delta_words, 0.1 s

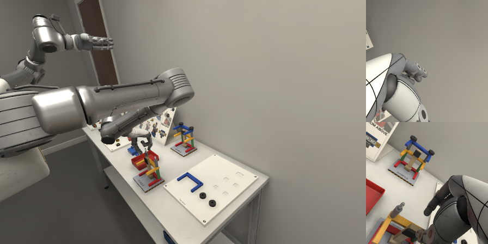R -237 498 787, 4 100 0, 82 -4 57, 15, tips 15 29 134, 17 72 135, 7 47 76, -11 44 68. L -355 -10 953, 99 11 11, 12 -12 -99, 104, tips 9 10 133, 25 -112 135, 7 -113 135, -11 -113 131. Base. Camera 684, -4 42 91, 100 9 0

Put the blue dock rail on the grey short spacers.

R up 19 tipaway 0 close 1t500500500i500500500m499500502r500499503 L right 0 tipaway 0
